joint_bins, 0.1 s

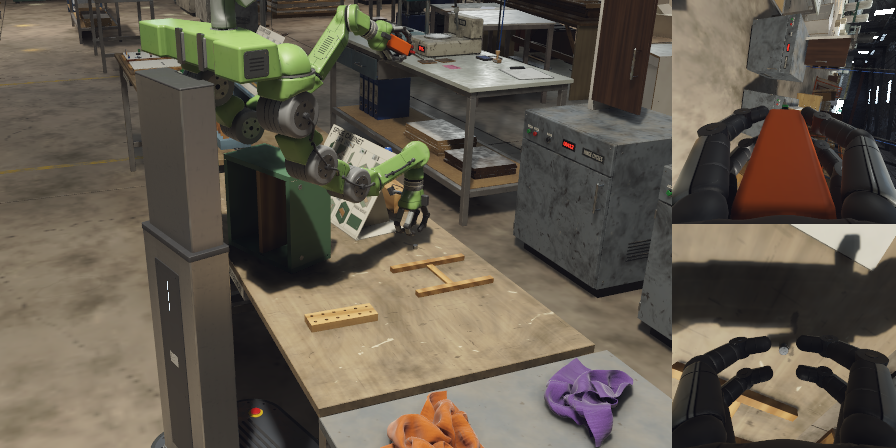R joints -12 29 16 52 139 120 135, 607 -88 49, 0 1 -100, 96 28 0, 24, tips 18 -20 131, 18 20 131, -18 20 131, -18 -20 130. L joints 0 38 63 37 153 89 -24, 801 197 559, 89 0 -45, 45 3 89, 34, tips 19 26 146, 18 -24 146, -18 -25 146, -18 26 146. Torso joints 752. Base. Camera -894 -1676 988, 56 73 -39, 80 -61 0

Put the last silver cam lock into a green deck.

127 129 123 126 132 119 137 49 128 128 128 128 128 128 128 128 128 128 128 128 128 128 128 128 128 128 128 39 128 128 128 128 128 128 128 128 128 128 128 128 128 128 128 128
